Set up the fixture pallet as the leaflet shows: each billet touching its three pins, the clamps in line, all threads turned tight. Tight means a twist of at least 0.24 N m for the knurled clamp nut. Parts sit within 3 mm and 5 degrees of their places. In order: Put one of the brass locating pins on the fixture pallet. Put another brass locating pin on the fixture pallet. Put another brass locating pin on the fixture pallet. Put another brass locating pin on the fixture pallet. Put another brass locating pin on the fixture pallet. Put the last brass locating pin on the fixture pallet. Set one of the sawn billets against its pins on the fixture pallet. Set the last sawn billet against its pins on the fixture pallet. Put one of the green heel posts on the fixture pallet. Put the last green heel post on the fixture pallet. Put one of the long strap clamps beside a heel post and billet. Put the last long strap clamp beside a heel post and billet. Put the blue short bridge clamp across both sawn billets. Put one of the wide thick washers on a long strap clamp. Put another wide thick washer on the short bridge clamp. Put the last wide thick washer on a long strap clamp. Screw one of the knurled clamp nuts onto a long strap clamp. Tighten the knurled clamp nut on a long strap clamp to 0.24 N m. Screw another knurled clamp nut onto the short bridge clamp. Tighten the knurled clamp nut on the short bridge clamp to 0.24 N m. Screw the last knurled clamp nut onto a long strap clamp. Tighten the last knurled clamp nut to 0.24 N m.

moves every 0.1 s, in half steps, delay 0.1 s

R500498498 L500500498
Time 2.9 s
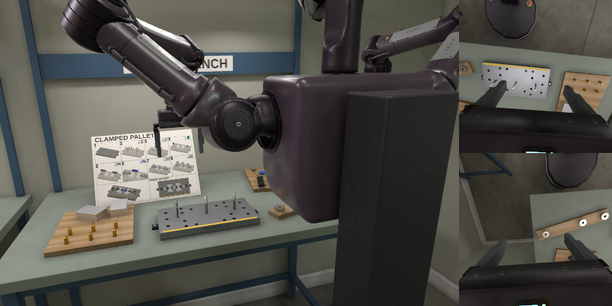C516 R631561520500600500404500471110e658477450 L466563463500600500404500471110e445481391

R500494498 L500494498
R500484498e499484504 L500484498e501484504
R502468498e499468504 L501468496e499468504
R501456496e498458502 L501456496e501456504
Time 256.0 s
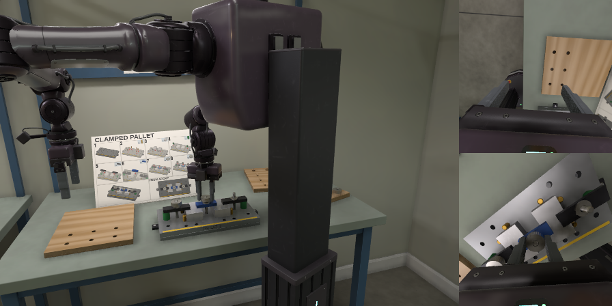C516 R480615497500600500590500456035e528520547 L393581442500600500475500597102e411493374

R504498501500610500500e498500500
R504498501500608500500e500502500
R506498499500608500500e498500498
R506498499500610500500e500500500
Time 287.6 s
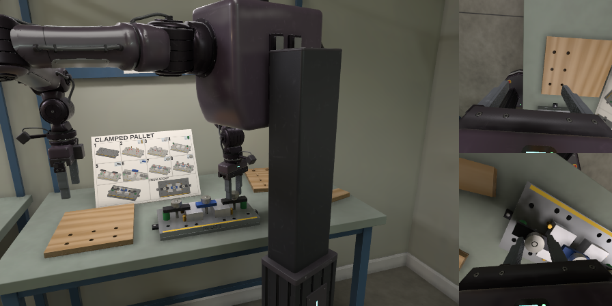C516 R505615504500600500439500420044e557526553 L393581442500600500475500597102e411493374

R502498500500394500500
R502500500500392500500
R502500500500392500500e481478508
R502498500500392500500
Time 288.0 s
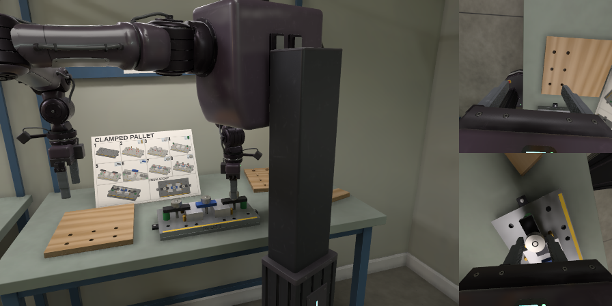C516 R505615504500600500514500401044e553521555 L393581442500600500475500597102e410493374

R504498499500390500500
R504500499500390500500e481476506
R502500502500392500500
R502498500500392500500
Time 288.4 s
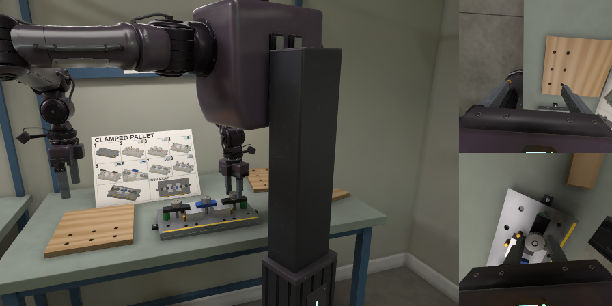C516 R505615504500600500583500444044e549516556 L393581442500600500475500597102e411493374

R502498500500392500500e477472505
R504500499500390500500
R502500500500390500500
R504498499500392500500e476472501
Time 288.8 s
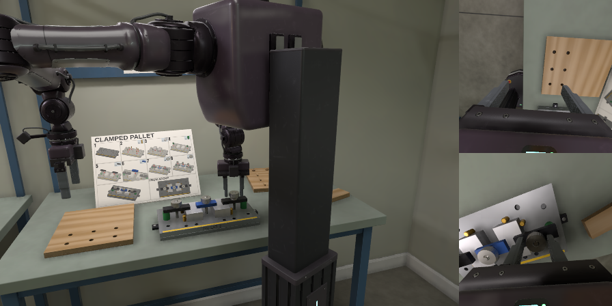C516 R505615504501600500597499524044e544511557 L393581442500600500475500597102e411493374

R504498499498392500500
R502500500498392500500
R502500500500392502500e471466498
R502498500500392502500e485482499
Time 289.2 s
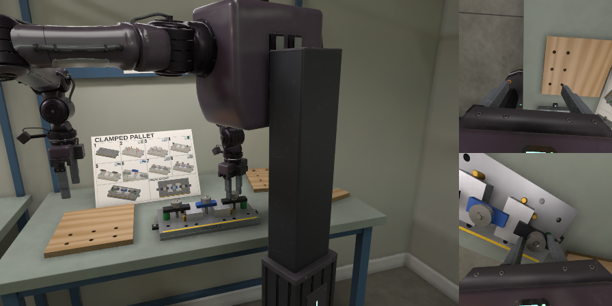C516 R505615504500600500548500588044e538504557 L393581442500600500475500597102e411493374

R502498500500390500500
R504500499500390500500e500500500
R502500502500392500500e504504501
R504500501500392500500e504504501
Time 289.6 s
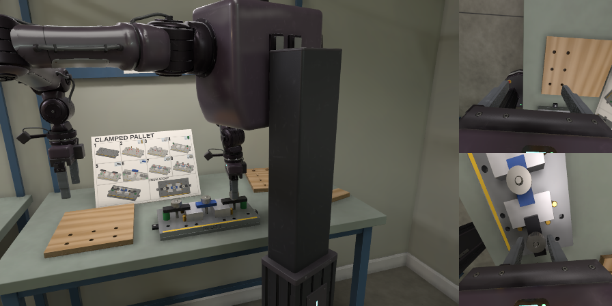C516 R505615504500600500467500594044e538504557 L393581442500600500475500597102e411493374

R504498499500392500500e496494501
R502498500500392500500e500500500
R502500500500390500500e504504501
R502500500500390500500e498500498
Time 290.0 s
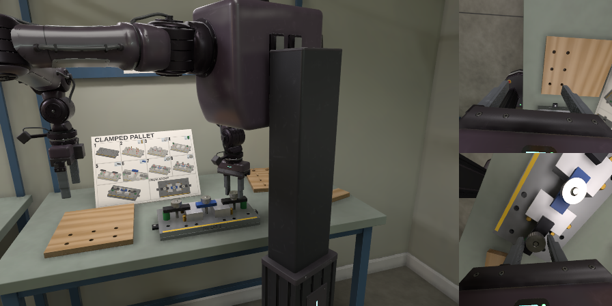C516 R505615504500600500408500540044e538504557 L393581442500600500475500597102e411493374

R502500500500392500500
R504500499500398500500
R502498500500436500500
hold
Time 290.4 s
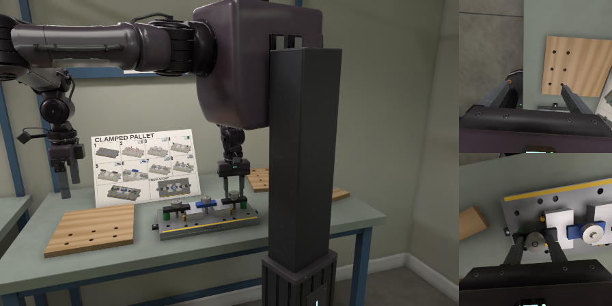C516 R505615504500600500406500465044e534500556 L393581442500600500475500597102e411493374

hold
R504500499500500500460
R504500499500500500460
R504500499500500500460
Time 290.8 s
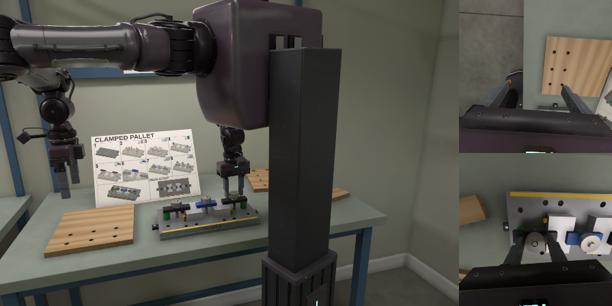C516 R505615504500600500408500461044e534500556 L393581442500600500475500597102e411493374

R502498500500502500460
R502498500500502500490
R502498500500500502490
R502498500500500502490
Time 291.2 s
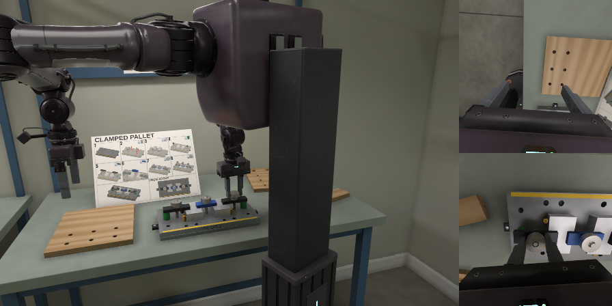C516 R505615504500600500408500462035e534500556 L393581442500600500475500597102e411493374

R502498500498500500500
hold
hold
hold
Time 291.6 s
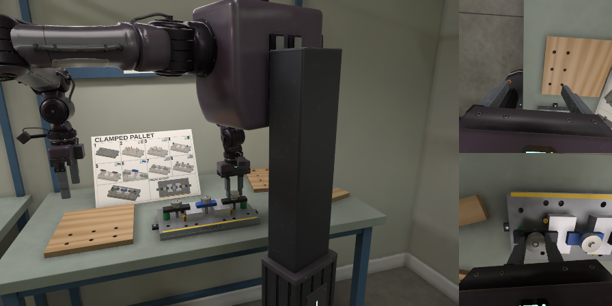C516 R505615504500600500408500462035e534500556 L393581442500600500475500597102e411493374

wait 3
R502498502
hold
hold
R502498502500544502500
R502498502500590502500
R502498502500606500500
R502498502500608500500
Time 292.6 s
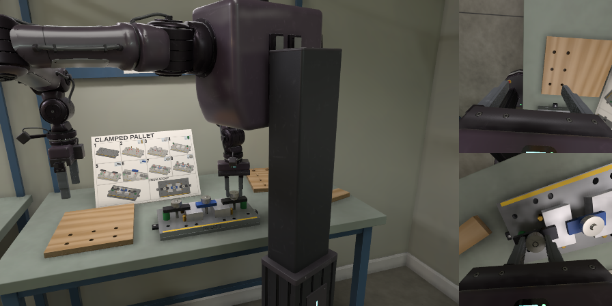C516 R505615504500600500401500515035e539505557 L393581442500600500475500597102e410493374

R502498502500606500500
R502498502500606500500
R504498501502608500500
R504498501502608500500
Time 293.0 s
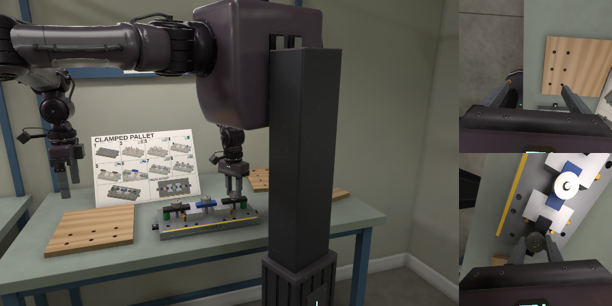C516 R505615504500600500443500582035e545511557 L393581442500600500475500597102e411493374

R504498501500606500500
R504498501500606500500e516516498
R504498501500606500500
R504498501500608500500
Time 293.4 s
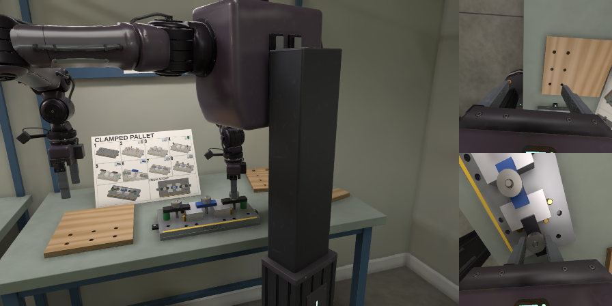C516 R505615504500600500521500598035e549516556 L393581442500600500475500597102e411493374

R504498501500608500500
R504498499500606500500
R504498499500606500500
R504498499500606500500
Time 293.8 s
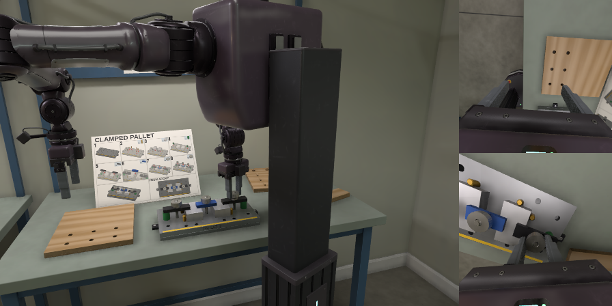C516 R505615504500600500585500552035e554522555 L393581442500600500475500597102e411493374

R504498499500606500500e509516494
R504498499500606500500e498502498
R504498499500608500500e496498501
R504498499500608500500
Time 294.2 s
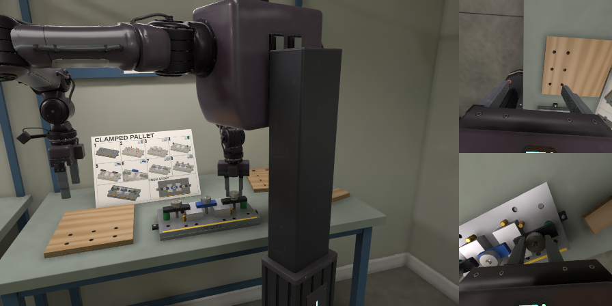C516 R505615504500600500596500473035e555523554 L393581442500600500475500597102e411493374

R502498500500606500500e496500499
R502498500500606500500e494496501
R502498500500606500500e494496501
R502498500500606500500e494496501
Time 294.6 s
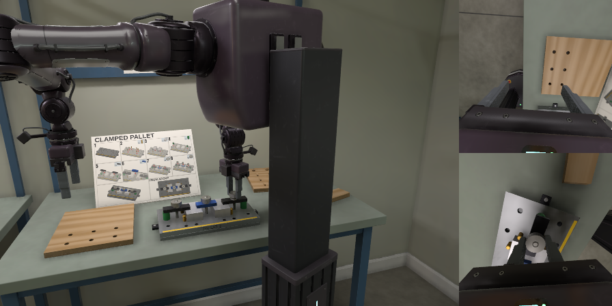C516 R505615504500600500547500412035e555524554 L393581442500600500475500597102e411493374

R502498500500608500500
R502498500500608500500e498498500
R502498500500606500500
R502498502500600500510e506506499
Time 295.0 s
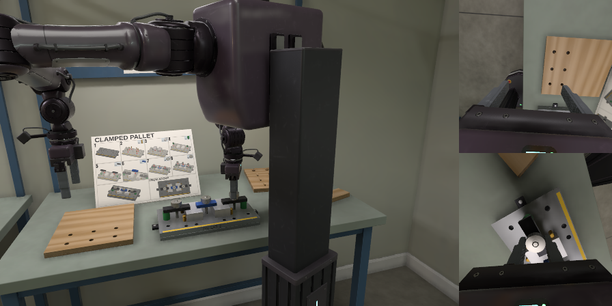C516 R505615504500600500468500405035e555524554 L393581442500600500475500597102e410493374

R502498502500562500509
R502498502500522500500
hold
R504498499500492500500
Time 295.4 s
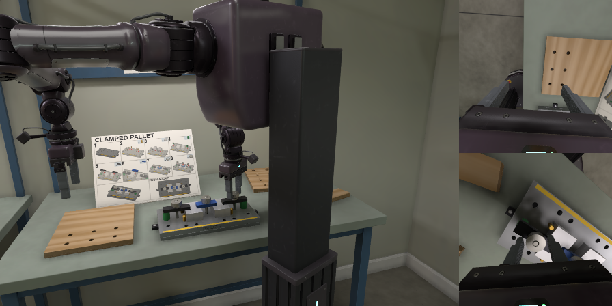C516 R505615504500600500443500418044e556525553 L393581442500600500475500597102e410493374

R503498497500452500500
R502500498500412502500
R502500500498394500500e486478509
R504498501500392500500
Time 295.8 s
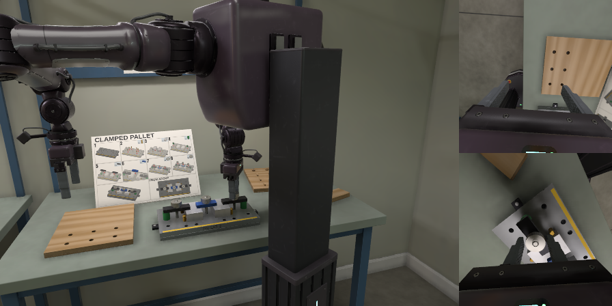C516 R505615504500600500495500400044e554522555 L393581442500600500475500597102e411493374

R504498499500392500500
R504500499500390500500e479474507
R502500500500390500500
R502500500500392500500
